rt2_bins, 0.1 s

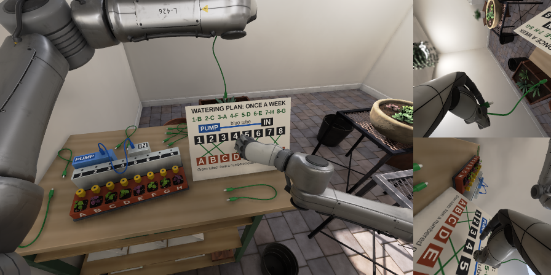R 591 -50 179, 90 23 -36, -19 97 16, 14, tips 15 29 134, 17 72 135, 7 47 80, -11 44 71. L 762 52 502, 69 52 -50, -60 80 0, 0, tips 18 -39 122, 19 -60 123, 7 -49 67, -11 -46 60. Base. Head 10 42. Camera 138 13 600, 73 12 -67, 17 -99 0

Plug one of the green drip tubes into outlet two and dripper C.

0 128 128 128 128 128 128 221 128 128 128 128 128 128 128 128 128 128 128 128 128 128 128 128 128 128 254 128 128 128 128 128 128 128 128 128 128 128 128 128 128 128 128 128
